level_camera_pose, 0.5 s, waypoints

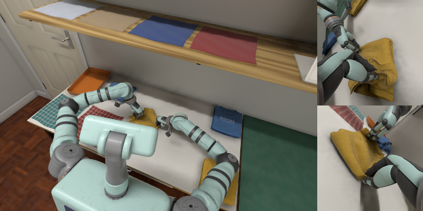R 45 824 582, -13 98 12, -71 -18 69, 0, tips 14 34 104, 18 47 106, 4 46 105. L -99 785 619, -16 99 6, -92 -17 36, 0, tips 13 -31 105, 18 -43 106, 3 -41 107. Base. Camera 1641, 4 74 67, 100 -5 0
R511706396487598512429482569000t500500500i500500500m500500500 L475696405484599506408483536000t500500500i500500500m500500500 B500500500

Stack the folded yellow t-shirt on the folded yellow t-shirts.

R511707396487599512429483569000t505537475i498472484m501488493 L472695407503600498409503541000t507457473i497528483m502517489
